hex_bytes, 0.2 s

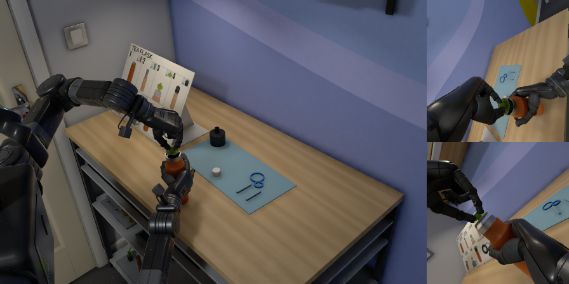R -186 785 1024, -48 -3 88, 87 -12 48, 25, tips 25 39 122, 20 100 125, 3 59 122, -15 66 123, -31 111 98. L -163 693 994, 1 96 29, -100 0 2, 1, tips 15 -35 124, 16 -57 126, 7 -45 65, -10 -42 58, -22 -41 52. Base. Camera 900, -4 57 82, 100 6 0

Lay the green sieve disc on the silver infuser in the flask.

800800800800800800E4680080080080080080080080080080080080080080080080E7F88088157867F9FFF800800800800800800800800800800800800800800800800800800
